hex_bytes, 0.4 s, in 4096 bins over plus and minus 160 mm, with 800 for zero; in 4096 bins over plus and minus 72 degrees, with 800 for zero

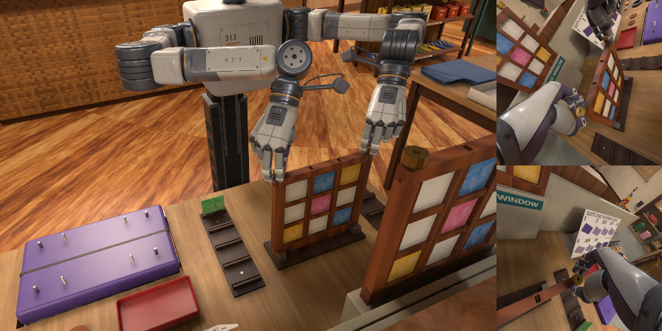R 52 443 566, 0 100 -1, -44 0 -90, 23, tips 13 27 124, 26 63 125, 6 65 125, -10 43 56, -22 42 51. L 266 444 657, 0 100 0, 37 0 93, 14, tips 15 -33 123, 25 -63 125, 5 -60 124, -10 -43 56, -22 -42 51. Base. Camera 719, -2 60 80, 100 3 0

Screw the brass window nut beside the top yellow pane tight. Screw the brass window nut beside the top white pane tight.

805805803806800351B1880C8028067ED81180E8008007FE8017F384E8027EC855800800800800800800FEC800800800800800800800800800800800800800800800800800800
